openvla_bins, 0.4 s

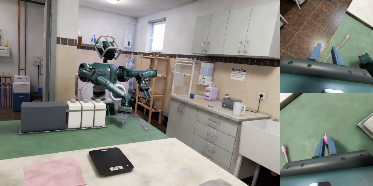R -128 219 1500, -8 86 -50, -99 -11 -3, 12. L 75 37 1697, 38 88 -28, -68 6 -73, 34. Base. Camera 1405, 10 -98 -18

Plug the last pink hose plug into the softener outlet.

86 111 177 132 95 121 0 112 173 72 122 177 137 78 128 128 128
